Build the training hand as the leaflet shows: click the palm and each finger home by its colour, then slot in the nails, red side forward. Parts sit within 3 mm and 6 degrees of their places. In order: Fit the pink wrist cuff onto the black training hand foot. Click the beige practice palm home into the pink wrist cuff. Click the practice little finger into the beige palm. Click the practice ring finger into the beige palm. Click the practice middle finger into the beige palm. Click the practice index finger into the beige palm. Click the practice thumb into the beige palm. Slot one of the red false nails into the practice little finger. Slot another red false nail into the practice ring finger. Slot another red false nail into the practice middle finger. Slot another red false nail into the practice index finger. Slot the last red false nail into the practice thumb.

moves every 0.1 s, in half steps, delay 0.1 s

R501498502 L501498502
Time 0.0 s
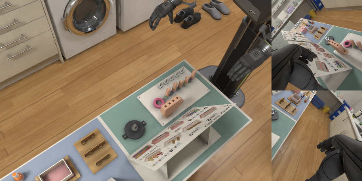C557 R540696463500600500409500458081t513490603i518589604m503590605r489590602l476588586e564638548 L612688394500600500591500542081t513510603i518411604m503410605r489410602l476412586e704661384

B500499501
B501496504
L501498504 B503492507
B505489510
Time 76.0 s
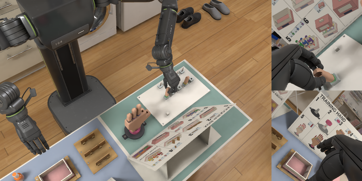C557 R424710330500600500562500422081t513490603i518589604m503590605r489590602l476588586e337673371 L552750410501600500438500579013t512475604i520450605m506449605r492466553l482467548e545676498

L498456500r500500498e498476501
L490430489t502487496i498508498r500500498l500500498
L479412477r500500498l500500498
L461406454t502486496r499500498
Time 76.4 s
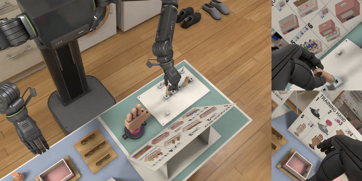C557 R424710330500600500562500422081t513490603i518589604m503590605r489590602l476588586e337673371 L551742409501600500438501579013t512475604i520450605m505450605r492466551l483467546e544673499

L447410434i498508497r499500498l500500498
L438414424i498509497r500499498e485450423
L435416419t502485495m500506497l500499499e479448415
L435416419t502483494i499510496m500507497l500499499e472448416
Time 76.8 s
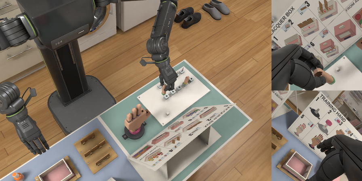C557 R424710330500600500562500422081t513490603i518589604m503590605r489590602l476588586e337673371 L542726397501600500438500579013t512475604i519450606m505450605r492466548l482467544e543665490

L434416421r500499499
L432420421l500499499
L430426420
L425454425
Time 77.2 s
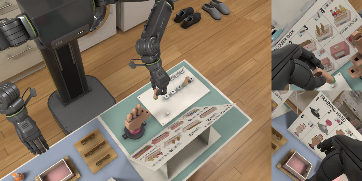C557 R424710330500600500562500422081t513490603i518589604m503590605r489590602l476588586e337674371 L531712382501600500438500579012t512475604i520451605m505450605r492465547l482465543e538657475

L427484434e459486421
L443512454e469496439
L465526473
L484522490
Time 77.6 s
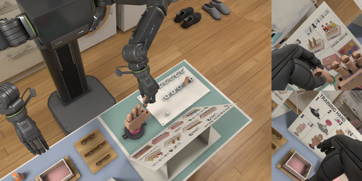C557 R424710330500600500562500422081t513490603i518589604m503590605r489590602l476588586e337673371 L519710371501600500438500579012t512475604i520451605m505450605r492464547l482465543e531654462

hold
hold
hold
hold
hold
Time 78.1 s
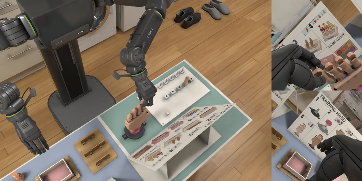C557 R424710330500600500562500422081t513490603i518589604m503590605r489590602l476588586e337673371 L518712370501600500438500579012t512475604i520451605m505450605r492464547l482465543e530654459

L501500504
L503500507
hold
hold
hold
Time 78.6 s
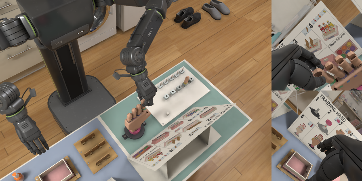C557 R424710330500600500562500422081t513490603i518589604m503590605r489590602l476588586e337673371 L518712370501600500438500579012t512475604i520451605m505450605r492464547l482465543e530655459

hold
L501500502500498502500
L502502500499494506500i497511496r499499499
L502502500496492507500
L502502500496492507500
L501504502497494505500
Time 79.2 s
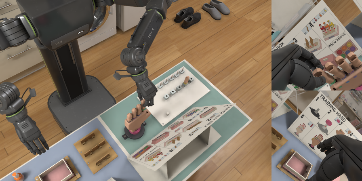C557 R424710330500600500562500422081t513490603i518589604m503590605r489590602l476588586e337673371 L518713370498600499436499577012t512475604i519451605m505450605r491464547l482465543e530655459

L501506502499494504500
L501510502
L501516502500498502500
L501522502
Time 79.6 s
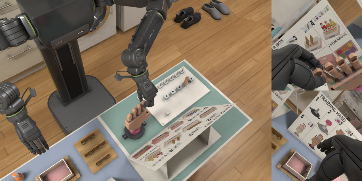C557 R424710330500600500562500422081t513490603i518589604m503590605r489590602l476588586e337673371 L518714370495600498433498575012t512475604i519451606m505450605r491464547l482465543e531656459

L501528504
L501528504
L499526504
L499526504t503484495m500505498
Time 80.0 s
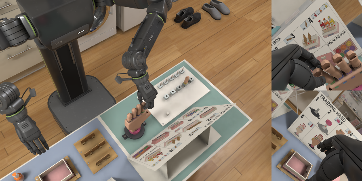C557 R424710330500600500562500422081t513490603i518589604m503590605r489590602l476588586e337673371 L518717370495600497433499574012t512475604i519451605m505450604r491464547l482465543e531658459

L501522502
L501512502t502483495i499509497m500507498
L501500502
L501492502
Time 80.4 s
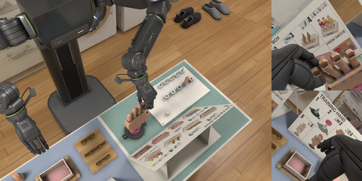C557 R424710330500600500562500422081t513490603i518589604m503590605r489590602l476588586e337673371 L518718370495600497433499574012t512475604i519451605m505450604r491464547l482465543e531659459

L501488502
L501488504
hold
hold
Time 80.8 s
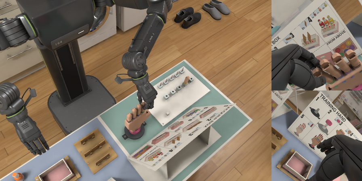C557 R424710330500600500562500422081t513490603i518589604m503590605r489590602l476588586e337673371 L518718370495600498433498574013t512476604i520451606m505450605r491464547l482465543e531659459

hold
Lt501487496i499507497m500505497
Lt500495499i500503499m500502499
L500490502t500501500i500499500m500499500
Lt500501500m500499500
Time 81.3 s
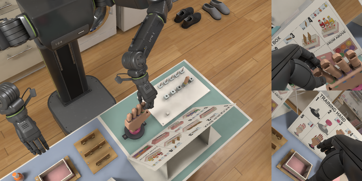C557 R424710330500600500562500422081t513490603i518589604m503590605r489590602l476588586e337673371 L518717370495600498433498574014t512476605i520450606m506449605r491464547l482465543e532658459

L499496504t500502500i499498500m500498500
Lt500502500i500497500m500497500
Lt500505500i500493500m500493500r500501501l500500501
Lt500507500i500490500m500491500l501502502
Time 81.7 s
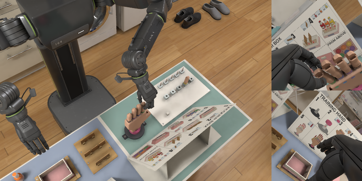C557 R424710330500600500562500422081t513490603i518589604m503590605r489590602l476588586e337673371 L518716370495600498433498574019t512479605i520447606m506446606r491464547l482465543e531658459

Lt500504500r500502505l500502504
Lr500501503l500501503
Lr500501503l500500502
Lr500500504l500499503
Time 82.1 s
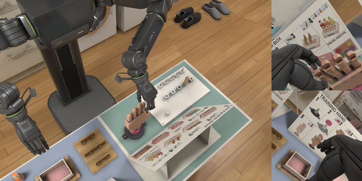C557 R424710330500600500562500422081t513490603i518589604m503590605r489590602l476588586e337673371 L518717370495600498433498574033t512483605i520438606m506438606r491466551l481467546e531658459

L501496502e496494499
L503476505r500500503e495484503
L506458510l501500501
L519454523r500500501
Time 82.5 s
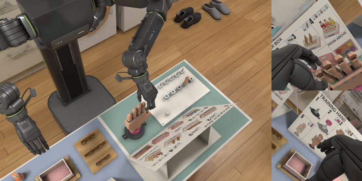C557 R424710330500600500562500422081t513490603i518589604m503590605r489590602l476588586e337674371 L519714370495600498433498574033t512483605i520438606m506438606r491466555l481466549e531657459

L535466537
L555494556500502498500l500501501
L568520571
L578536582500504498500e538522583
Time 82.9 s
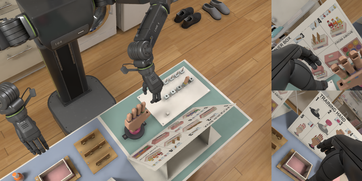C557 R424710330500600500562500422081t513490603i518589604m503590605r489590602l476588586e337673371 L525710377495600498434499575033t512483605i520438606m506438606r491466555l482467550e534655466

L581542585e535524588
L582542587500502498500e529526587
L582544587503502497500
L582544587
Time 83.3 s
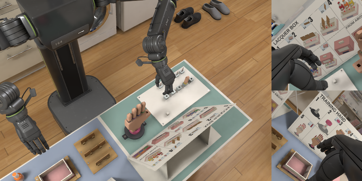C557 R424710330500600500562500422081t513490603i518589604m503590605r489590602l476588586e337674371 L540718391497600498435499576033t512483605i520438606m506438606r491466555l482467550e540659482

L582544587502502499500
L582546587500502498500
L582546587501504496500e504534581
L582544587e499530576
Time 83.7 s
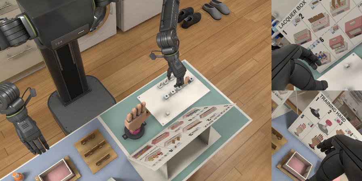C557 R424710330500600500562500422081t513490603i518589604m503590605r489590602l476588586e337674371 L554726406498600499436500577033t512483605i520438606m506438606r491466555l482467550e543666498

L582542587e496530571
L581544586502502499500e493528564
L579546584503502497500e493534558
L570562572e495540540
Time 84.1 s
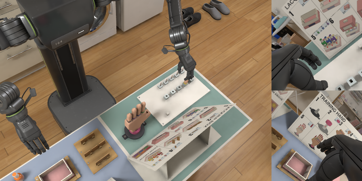C557 R424710330500600500562500422081t513490603i518589604m503590605r489590602l476588586e337673371 L569734421499600500438500578033t512483605i520438606m506438606r491466555l482467550e543672511

L555574556
L535576535
L518568519
L506558508
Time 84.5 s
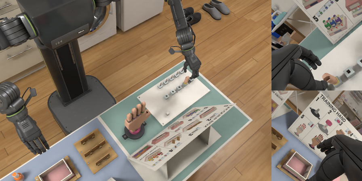C557 R424710330500600500562500422081t513490603i518589604m503590605r489590602l476588586e337673371 L578746430500600500438500578033t512483605i520438606m506438606r491466555l482467550e542678517

L499548504
L498530501
hold
hold
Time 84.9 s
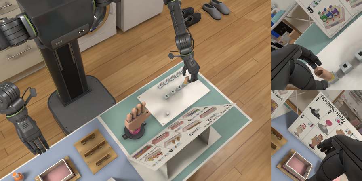C557 R424710330500600500562500422081t513490603i518589604m503590605r489590602l476588586e337673371 L579754431500600500438500578033t512483605i520438606m506438606r491466555l482467550e542680515

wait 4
L498498500
hold
hold
hold
L498498501t501494500i500507500m500506500
hold
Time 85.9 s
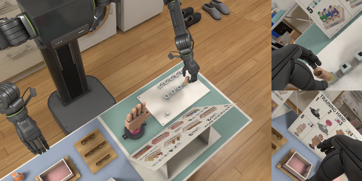C557 R424710330500600500562500422081t513490603i518589604m503590605r489590602l476588586e337673371 L579754430500600500438500578032t512483605i520438606m506438606r491466555l482467550e543681515

Li500507500m500506500
Lt500495500i500507500m500506500
Lt500496500i500507500m500506500
Lt500496500i500507500m500506500
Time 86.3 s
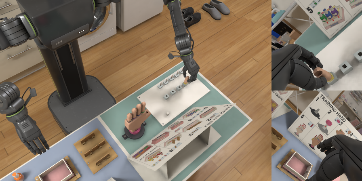C557 R424710330500600500562500422081t513490603i518589604m503590605r489590602l476588586e337673371 L579754430500600500438500578016t513476605i520448606m506448606r491466555l482467550e543681515

Lt500500499i500502499m500506500
Lt500492498i499505498m499503498
Lt501485495i499507497m499505497r500500498l501500498
Lt502478493i498509497m499506496
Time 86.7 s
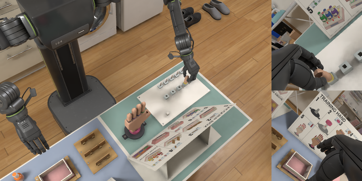C557 R424710330500600500562500422081t513490603i518589604m503590605r489590602l476588586e337673371 L579754430500600500438500578014t513477605i520450606m505450606r491466555l482467550e543681515

L498488501t502480493m500507496r500500497
L498472501t502481494i498510496m500508496l501500498
L491450494t502482494i499511496r500500498
L481430483r500500498l501500498
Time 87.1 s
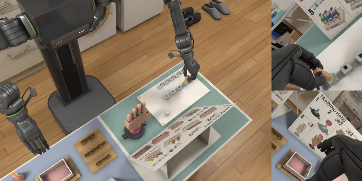C557 R424710330500600500562500422081t513490603i518589604m503590605r489590602l476588586e337673371 L578751430500600500438500578012t513475604i520450606m506450605r491466552l483467547e542680515

L461426464e501472488
L442438441r500500498l500500498
L425450423500502500500
L419458415
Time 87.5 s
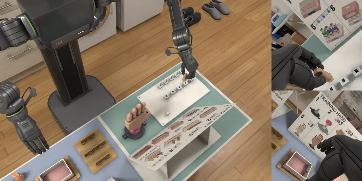C557 R424710330500600500562500422081t513490603i518589604m503590605r489590602l476588586e337674371 L571740423500600500438500578012t512475604i521451606m506450605r492466550l483467545e542676514

L415460415r500499498l500499498
L415462417
L415462415e501472414
L415462415e497470409
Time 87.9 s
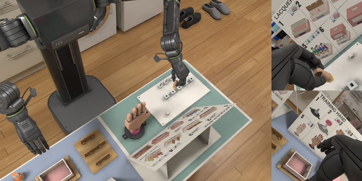C557 R424710330500600500562500422081t513490603i518589604m503590605r489590602l476588586e337674371 L557733407500600500438500579012t512475604i521451606m506450605r492465548l482466543e544672502

L415462415r500499499l500499500e491472406
L415462415e484474402
L415462415e477472402
L415466417
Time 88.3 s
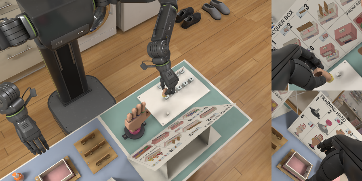C557 R424710330500600500562500422081t513490603i518589604m503590605r489590602l476588586e337673371 L542727392500600500438500579012t512475604i521451606m506450605r492465548l482465543e543667486

L415478423
L421496432
L436512448
L458524468t503481494r500499499
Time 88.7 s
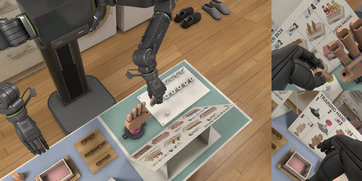C557 R424710330500600500562500422081t513490603i518589604m503590605r489590602l476588586e337673371 L528724378500600501438500579012t512475604i521451606m506450605r492465547l482465543e538664469

L476526486e490510473
Le495506487
hold
hold
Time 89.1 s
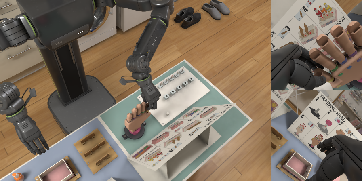C557 R424710330500600500562500422081t513490603i518589604m503590605r489590602l476588586e337673371 L524728375500600500438500579012t513475604i521451606m506450605r492464547l482465543e536666463

hold
hold
hold
L503500505
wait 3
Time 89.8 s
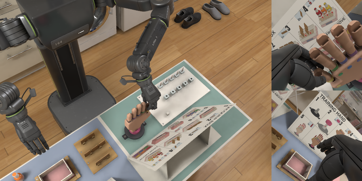C557 R424710330500600500562500422081t513490603i518589604m503590605r489590602l476588586e337674371 L524728375500600500438500579012t513475604i521451606m506450605r492464547l482465543e536666463

hold
L501500502500496502500
L501502502499492504500t504481493i497511496m499507497
L501506502501492504500
L501508502501492504500
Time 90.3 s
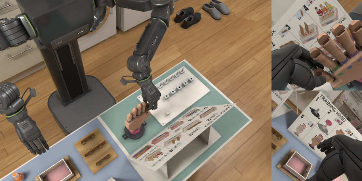C557 R424710330500600500562500422081t513490603i518589604m503590605r489590602l476588586e337674371 L524728375499600500437500577012t513475604i521450606m506450605r492464547l482465543e536666463

L501512502
L501516502
L501522502
L501526502
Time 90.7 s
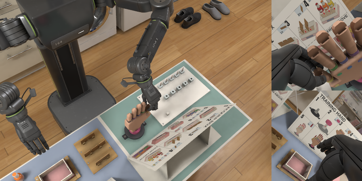C557 R424710330500600500562500422081t513490603i518589604m503590605r489590602l476588586e337674371 L524730375497600501434498575012t514474604i520450606m505450605r492464547l482465543e536667462

L500528502t502482494
L499528504
L501526504
hold
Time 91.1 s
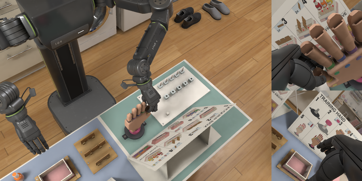C557 R424710330500600500562500422081t513490603i518589604m503590605r489590602l476588586e337673371 L524733375498600500434499575012t514474604i520450606m505450605r492464547l482465543e536669462

L503508503e499498498
L501500502e498492500
L501492502
L501486502t501482494
